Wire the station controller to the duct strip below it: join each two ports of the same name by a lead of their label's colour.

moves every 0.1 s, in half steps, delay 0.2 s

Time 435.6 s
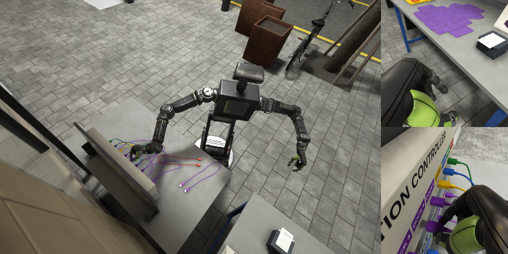C556 R427777370458583462428495569003t516535624i516561626m507545562r490543555l478542550e480744444 L702784364450580467445500584018t515476624i515430625m507457574r490459566l479461559e731761475

R498498499
R497498497
R496498495t502515495i502484495
R493498491498500499500t503518494i503481493
R493500491t504521492i504478491
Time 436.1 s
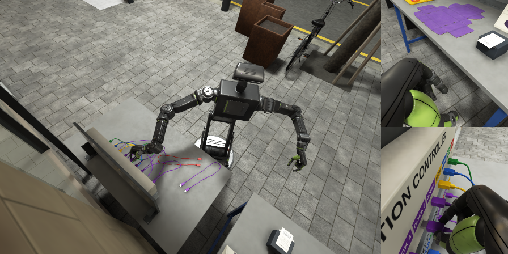C556 R426777369458583463428495569003t515536624i516561626m507545563r490543555l478542550e480744444 L702784364450580467445500584018t515476624i515430625m507457574r490459566l479461559e731761475

R496500493498498499500t505523490i505474489
Rt505525489i505472487
Rt506528487i506469486
hold
R499502496496506501500
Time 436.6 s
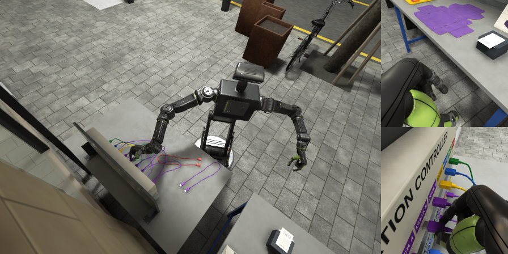C556 R426777369459583462428497569001t514537623i516561626m507545563r490543555l478542550e480744443 L702784364450580467445500584018t515476624i515430625m507457574r490459566l479461559e731761475

R501502498493518504500
R501502496495518504500
R499502496496510501500
R496500495498496499500
R495502495498482499500
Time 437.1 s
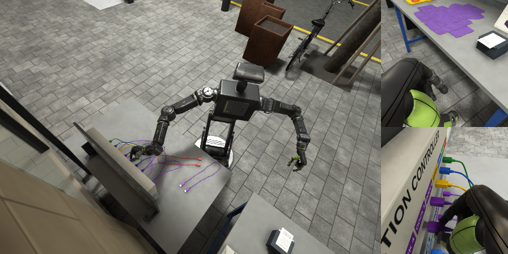C556 R426777368454581463435498576001t514537623i515561626m507545563r490543555l478542550e482745441 L702784364450580467445500584018t515476624i515430625m507457574r490459566l479461559e731761475

R492502494498480499500
R491502490497488497500
R494502487497496497500
R496502485495498497500
hold
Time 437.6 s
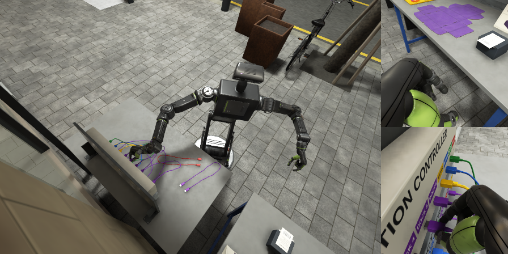C556 R425777368459581458428500570001t514537623i515561626m507545563r490543555l478542550e480745444 L702784364450580467445500584018t515476624i515430625m507457574r490459566l479461559e731761474

R496504487498498499500
R496504487
hold
Rt508526488i506470486
R497502490t504513496i503485495
R501498498t500499500i500501500
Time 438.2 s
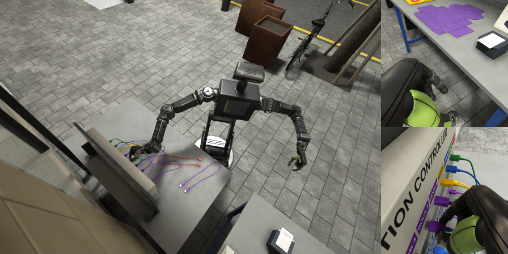C556 R425777368460581458429501570001t514538623i515562626m507545563r490543555l478542550e480745443 L702784365450580467445500584018t515476624i515430625m507457574r490459566l479461559e731761475

R502498501t500498500i500502500
Rt500496500i500503500
R504500505497498503500
R507500511490496509500t500497500i500501500
R509500516487494514500i499500499
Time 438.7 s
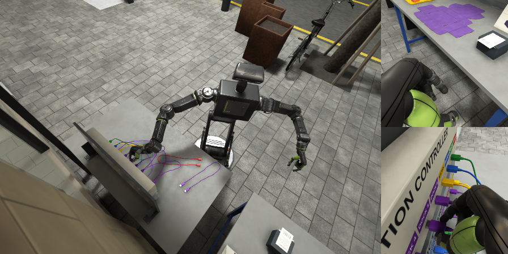C556 R426777367460581457428502569005t514535623i515565626m507545563r490543555l478542550e479745445 L702784364450580467445500584018t515476624i515430625m507457574r490459566l479461559e731761475

R509502518485492514500
R511504518485492514500t501499500i500499499m500500502r500499502l500499501
R511502516485494514500t501498501i500499500m500498507r500498506l501498505
R508500512489496511500m500499504r500499505l501497505
Rt501498501i500499500m499499507r500501505l501498506
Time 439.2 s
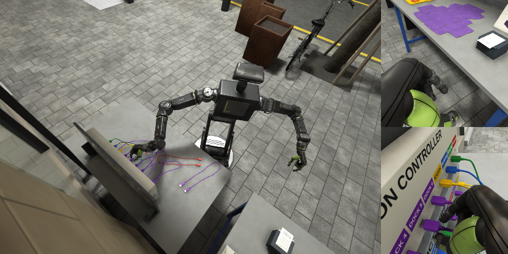C556 R428777371454569445424500565008t514532623i515566625m507545564r490542556l478542551e475746457 L702784364450580467445500584018t515476624i515430625m507457574r490459566l479461559e731761475

Rm499501504r500499504l500500503
R500498500t501500500i500498500m499499506r500499505l500500504
Rt500505500i500495500m500500504
hold
R499498502i501494500
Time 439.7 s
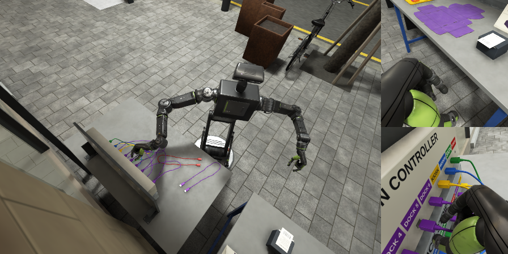C556 R428777371452565442423500564009t515530624i515565626m506543573r490540565l478539558e475746459 L702784364450580467445500584018t515476624i515430625m507457574r490459566l479461559e731761475

Rt500504500i501494500
Rt501505498i501494498
Rt503522492i504478491m500500497r500500498l501500498
Rt501508498i502491497m500500499r500500499l501500500
Rt500507498i501491498m500500498r500500498l501500498
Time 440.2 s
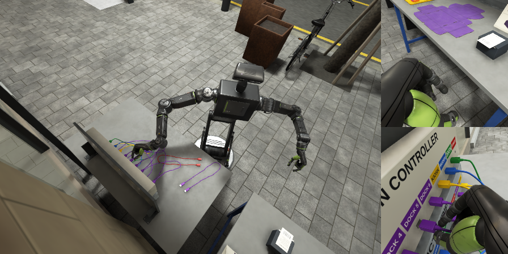C556 R428777372452565442423500564000t515538623i516556625m506544574r490541566l478539559e475746459 L702784364450580467445500584018t515476624i515430625m507457574r490459566l479461559e731761475

Rt500503499i501496499m500500498
R500498500r500500498
R499498496t500504499i501495499
R496498493m500500499l500500499
R494498487m500500499r500501498
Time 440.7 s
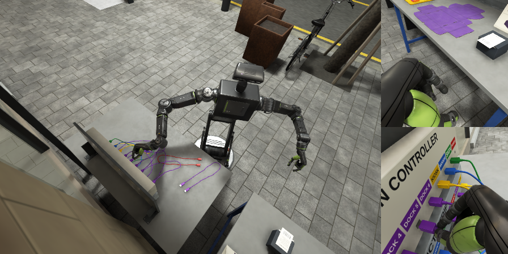C556 R428777372452565442423500564000t515539623i517553625m506544571r490540563l479539557e475746458 L702784364450580467445500584018t515476624i515430625m507457574r490459566l479461559e731761475

R495500483t501505499i501495498m500500498l500501498
R492500477
R491502474m500500498r500500498l500501498
R491502474m500500498
R491504474t501503499i501495498m500500497r500501498l500500498
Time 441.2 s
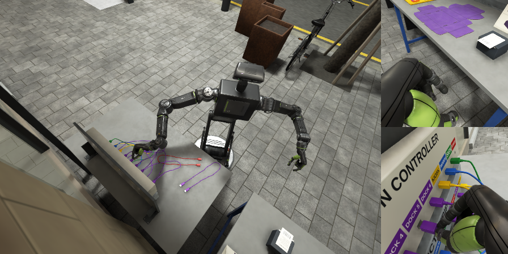C556 R428777371451566443424499564000t515541623i516553625m506544569r490541561l479540555e476747456 L703784365450580467445500584018t515476624i515430625m507457574r490459566l479461559e731761474

Rt500501500i500496499m500500498
Rt500499500i500498500m500501500l501500500
Rt500498500i500498500m500500502r500499501l501500501
R496504487t500497500i500501500r500499502
R499500496t500492501i499507500m500499503r500498503l500499503
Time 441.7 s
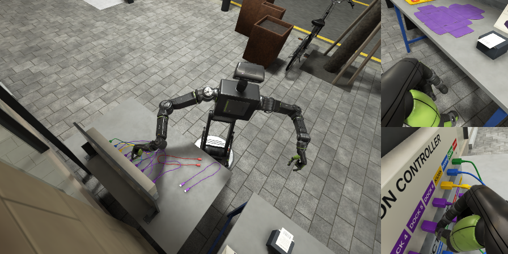C556 R427776370451566443424499565000t515541623i516553625m506544567r490542559l479540554e476747455 L703784365450580467445500584018t515476624i515430625m507457574r490459566l479461559e731761474

R499500502t500486501i499514500m500499504r500498504l500499504
R499500502t500486501i499514500m500499504l500499504
R505488509t500490500i499515500m500499503r500500502
R514470521i500507500m500500502r500500502l500500502
R521454530i500502500m500501502e489476528
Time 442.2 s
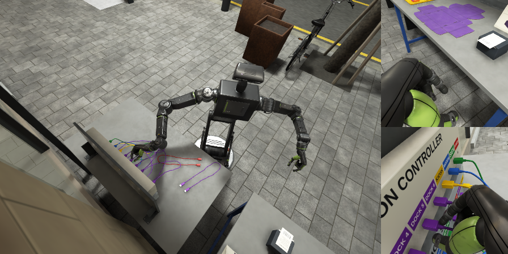C556 R428776369452566442423500563010t515529624i515565625m506543572r490539564l479539558e475747456 L702784364450580467445500584018t515476624i515430625m507457574r490459566l479461559e731761475

R523448531i500499500r500501502
R517460522r500501501
hold
R502496501
hold
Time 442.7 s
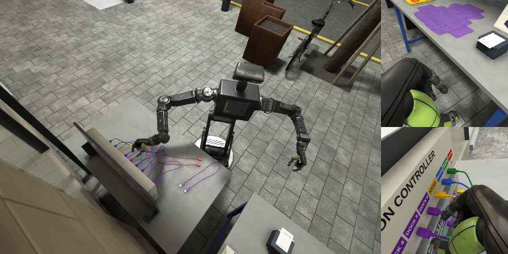C556 R432767376452565442423500564018t515524624i515571625m507544574r490540566l478539560e473742462 L702784364450580467445500584018t515476624i515430625m507457574r490459566l479461559e731761475

R500498500
B497495500
B491484499
B483470498
B477459497
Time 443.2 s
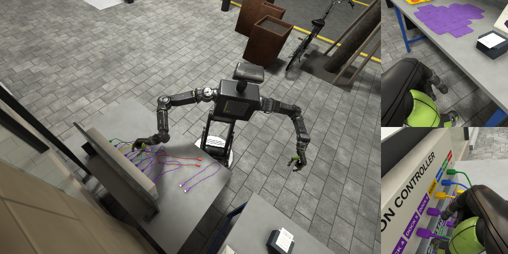C556 R432766376452565442423499564019t515524624i515571625m507544574r490540566l478539560e471742464 L702785364449580467445500584018t515476624i515430625m507457574r490459566l479461559e728761476

B474455497
B476458497
B481467498
B489482499
hold
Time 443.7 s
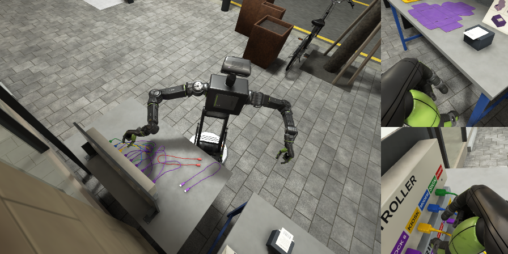C556 R409767395451565442424501565019t515524624i515571625m507544574r490540566l478539560e452742481 L679783380450580467446501584018t515476624i515430625m507457574r490459566l479461559e709761490

hold
hold
hold
hold
hold
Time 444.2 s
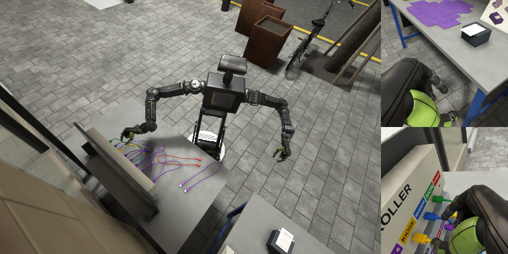C556 R410766395451565442423499564019t515524624i515571625m507544574r490540566l478539560e451742482 L680785380449580468446500584018t515476624i515430625m507457574r490459566l479461559e709761491

hold
hold
hold
hold
R532502504502486499500
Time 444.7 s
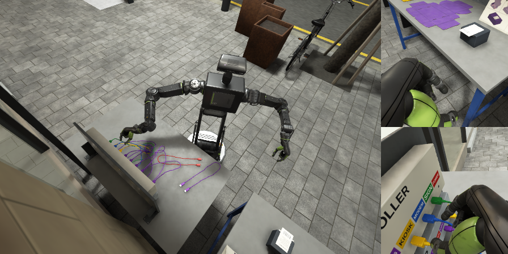C556 R408767396451565442424500564019t515524624i515571625m507544574r490540566l478539560e451742482 L678784381449580468446500584018t515476624i515430625m507457574r490459566l479461559e708761491

R562508506501470498500
R579510507501464498500
R581510507503462497500
R582512504504462499500
R582514502504462499500
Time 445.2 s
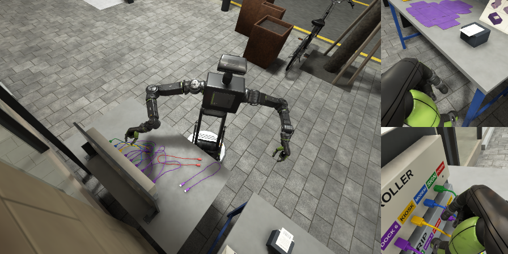C556 R422768396465567434412500548019t515524624i515571625m507544574r490540566l478539560e449740491 L678784381449580468446500584018t515476624i515430625m507457574r490459566l479461559e708761491

R582516502503460497500
R580514503503460497500
R582514504504462499500
R582514502504462499500
R579518501504462499500
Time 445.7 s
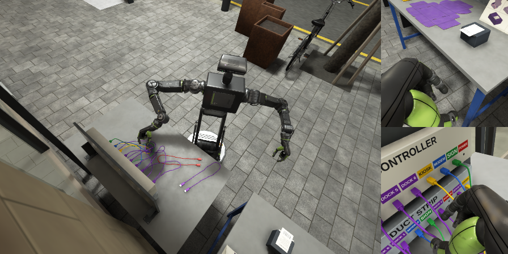C556 R445773396490570429401500513019t515524624i515571625m507544574r490540566l478539560e448737498 L679784381449580468446500584018t515476624i515430625m507457574r490459566l479461559e708761491

R579518501502462499500
R579518501502460499500
R579518501504460501500
R579520501504462501500
R581522499504462501500
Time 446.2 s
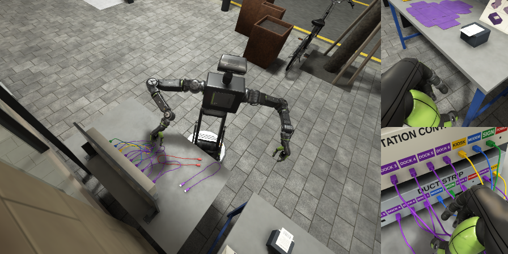C556 R465777396513571431402500481019t515524624i515571625m507544574r490540566l478539560e448736501 L679784381449580468446500584018t515476624i515430625m507457574r490459566l479461559e708761491

R579522499502462501500
R579522499502462499500
R579524499502460501500
R579526499502460501500e502516479
R577528500502462501500e501512475
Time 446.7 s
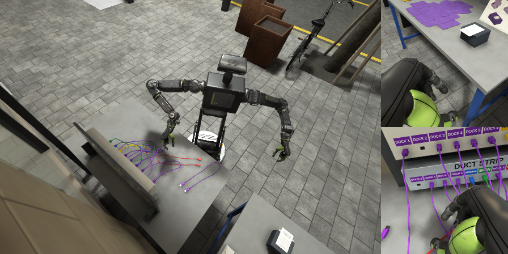C556 R490784396536574444416500445019t515524624i515571625m507544574r490540566l478539560e449740497 L679784381449580468446500584018t515476624i515430625m507457574r490459566l479461559e708761491

R578528497502462501500e504522470
R576530498502462501500e506528469
R574532498502462501500e507528467
R574536498501462504500
R574538496501462504500
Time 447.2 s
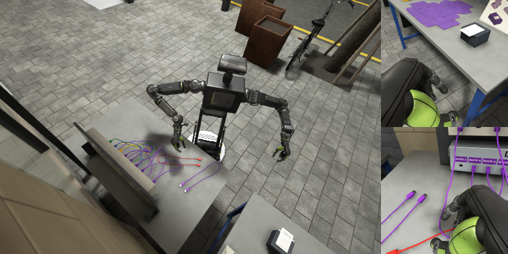C556 R509792396551576460438500422019t515524624i515571625m507544574r490540566l478539560e450745491 L679784381449580468446500584018t515476624i515430625m507457574r490459566l479461559e708761491

R570544497501462502500
R568546498501462502500
R563552497501462504500
R557556497501462504500
R543558499501468502500
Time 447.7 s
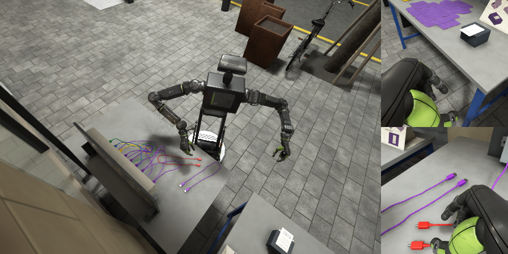C556 R531805396559579483473500404019t515524624i515571625m507544574r490540566l478539560e455755478 L679784381449580468446500584018t515476624i515430625m507457574r490459566l479461559e708761491

R529552498498478501500e516512469
R515532500498488501500e509506481
hold
hold
hold
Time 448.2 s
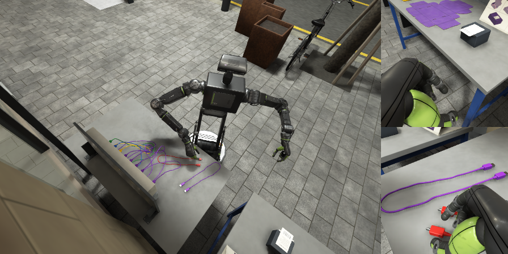C556 R540817396560580496494500400019t515524624i515571625m507544574r490540566l478539560e458758471 L679784381449580468446500584018t515476624i515430625m507457574r490459566l479461559e708761491

hold
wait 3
R497498503
hold
hold
hold
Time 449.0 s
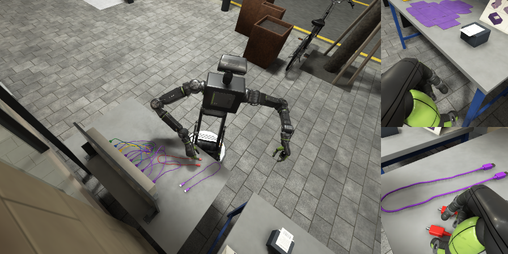C556 R540817396560580496494500400019t515524624i515571625m507544574r490540566l478539560e458758471 L679784381449580468446500584018t515476624i515430625m507457574r490459566l479461559e708761491

R502508491t500504500i500496500
R503520482
R503534487
R499540496t501510498i501490498m500500499r500500499l501500499
R498532501t500499500i499500500m499500500r499500500l501500500
R499520502500500500500t500510497i501490497m500500498r500500498l500500499
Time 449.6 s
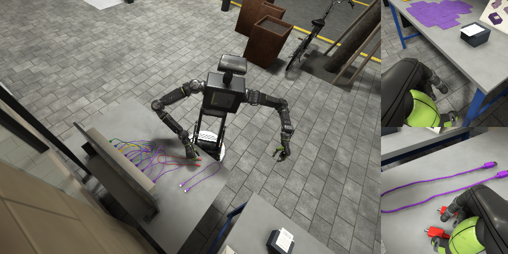C556 R540821393560580497494500400013t515527624i515567625m507544574r490540566l478539560e460760469 L679784381449580468446500584018t515476624i515430625m507457574r490459566l479461559e708761491

Rt499496501i499504501m500500501r500500501l500500501
hold
Rt499494502i499506502r500500501
Rt499494501
Rt499503501i500498501l500500499
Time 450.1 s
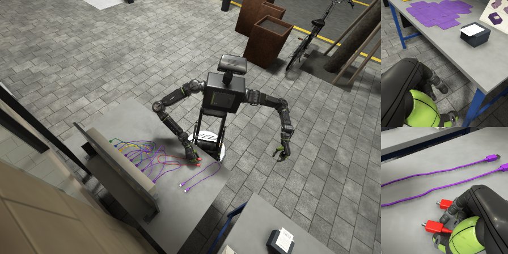C556 R540826393560580497494500400009t516530624i515564625m506544574r490540566l479539560e461763469 L679784381449580468446500584018t515476624i515430625m507457574r490459566l479461559e708761491

Rt499505500i500496500
Ri500495500
Rt499507500i500493500
hold
Rt500505498i501494498
Rt501517493i503483493m500500497r500500498l501500498
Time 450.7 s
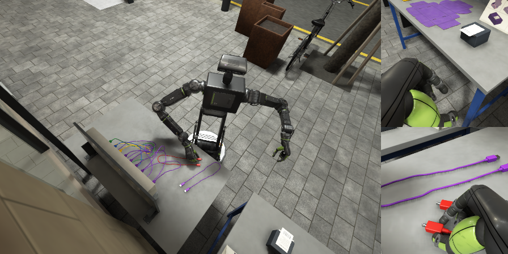C556 R540826393560580496494500400005t516533625i515561626m506544575r490540566l478539559e461763469 L679784381449580468446500584018t515476624i515430625m507457574r490459566l479461559e708761491

Rt502527488i505473487r500500497
Rt503531486i506471486m500500497r500500497l501500497
Rm500500497r500500497
Ri505471485m500500497r500500497l501500498
Rm500500497r500500497l500500498
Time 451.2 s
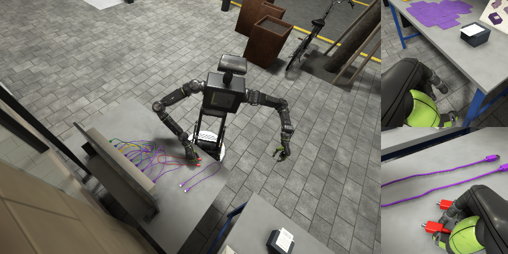C556 R540826393560580497494500400002t516534624i516559625m506544572r490540563l479539557e461763469 L679784381449580468446500584018t515476624i515430625m507457574r490459566l479461559e708761491

hold
Rm500500497r500500497l500500498
hold
R499492502m500500497r500501497l500501498
R499484502
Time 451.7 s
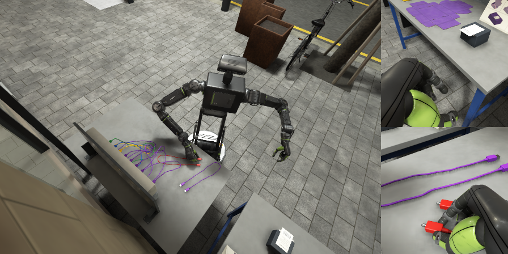C556 R540826393560580497494500400002t516535624i516559625m507544567r490540559l479539554e461763469 L679784381449580468446500584018t515476624i515430625m507457574r490459566l479461559e708761491

R500468500t502527489i504474488m500500497l500501498
R498456501t501519493i503481492r500501498
R498450501t501514496i502486495m500501498l500501499
R499452502i501486495r499501499
R499468502m500501499r499502500
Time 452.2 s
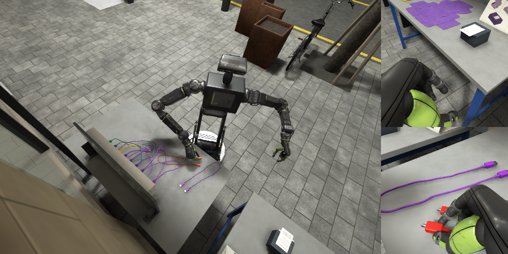C556 R540818393560580497494500400003t516534624i517559626m507544563r490541556l478541551e459759469 L679784381449580468446500584018t515476624i515430625m507457574r490459566l479461559e708761491

Rl500501500
hold
hold
R490468515500510500500
R477438529500520500500e479476537
R460420542500528500500
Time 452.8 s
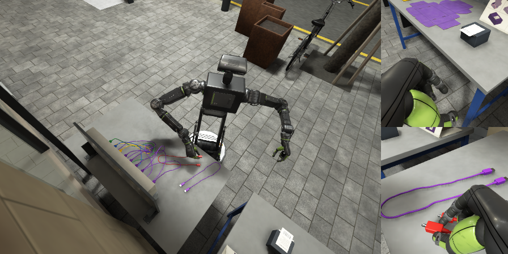C556 R540814394560580496494500400004t516534625i516559625m507545562r490543556l478542551e457756471 L679784381449580468446500584018t515476624i515430625m507457574r490459566l479461559e708761491

R447418548500532500500t502518494i503483494
R429438553500534500500t502521492i503480492
R413460553500532500500t503524490i504477490
R402480552502530499500t503526489i505474489
R399494548502526499500t504529487i506472486
